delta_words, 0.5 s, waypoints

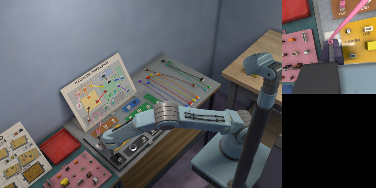R -301 1273 907, -47 77 43, 70 2 72, 10. Base. Camera 1343, -5 71 70, 100 7 0

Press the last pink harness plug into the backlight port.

R left 1 down 3 away 2 tipaway 0 close 10 B500500500
